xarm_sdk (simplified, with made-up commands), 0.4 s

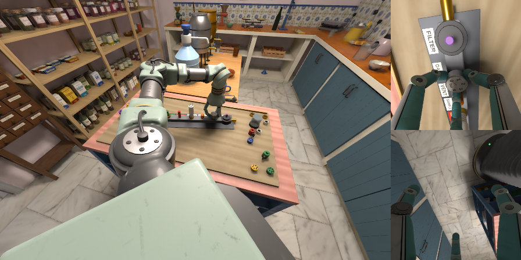R 396 -380 268, 0 0 -100, 0 100 0, 142, tips 0 -82 147, 71 41 147, -71 41 147. L 432 516 68, 0 0 -100, -16 -99 0, 33, tips 0 25 146, 18 -15 146, -23 -11 146. Base. Head 61 48. Camera 64 71 571, 32 59 -74, 87 -48 0
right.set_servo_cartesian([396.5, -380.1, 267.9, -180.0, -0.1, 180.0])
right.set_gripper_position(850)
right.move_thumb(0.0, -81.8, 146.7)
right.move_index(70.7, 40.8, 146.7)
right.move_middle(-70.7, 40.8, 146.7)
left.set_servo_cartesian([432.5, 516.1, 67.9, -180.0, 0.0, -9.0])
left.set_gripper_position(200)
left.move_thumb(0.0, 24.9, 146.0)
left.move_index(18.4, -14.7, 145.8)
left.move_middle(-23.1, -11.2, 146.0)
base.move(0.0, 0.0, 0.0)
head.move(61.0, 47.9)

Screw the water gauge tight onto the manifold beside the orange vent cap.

right.set_servo_cartesian([395.9, -380.6, 267.8, -180.0, -0.1, 180.0])
left.set_servo_cartesian([431.2, 515.1, 68.3, -180.0, 0.1, -33.8])
left.set_gripper_position(111)
left.move_thumb(0.0, 4.7, 137.0)
left.move_index(-2.4, 6.6, 130.6)
left.move_middle(7.2, -1.7, 129.9)
base.move(-0.1, 0.0, 0.0)
